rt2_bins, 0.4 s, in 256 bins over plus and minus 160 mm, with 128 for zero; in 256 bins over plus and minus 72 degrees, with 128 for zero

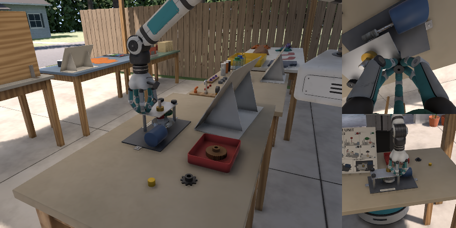R 714 179 107, 0 0 -100, 90 44 0, 21, tips 0 -19 146, 17 -5 147, 11 14 147, -11 15 147, -18 -6 146. Camera 44 775 438, 61 -70 -37, -76 -65 -3

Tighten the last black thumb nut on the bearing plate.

0 128 128 128 128 128 49 245 128 128 128 128 128 128 128 128 128 128 128 128 128 128 128
